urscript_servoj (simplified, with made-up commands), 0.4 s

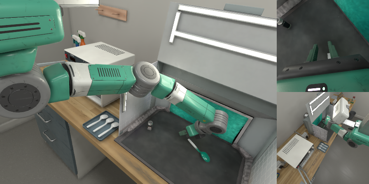R joints 16 84 119 51 -79 -88 43, 546 -285 39, 24 51 -83, 91 -41 0, 34. Torso joints 237. Camera -100 -408 645, 70 47 -54, 61 -79 10
servoj([0.2815, 1.4629, 2.0694, 0.8852, -1.3740, -1.5356, 0.7489])
rq_move(177)
set_torso([0.237])

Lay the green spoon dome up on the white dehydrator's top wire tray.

servoj([0.3931, 1.4254, 2.0285, 0.7347, -1.3835, -1.5550, 0.7846])
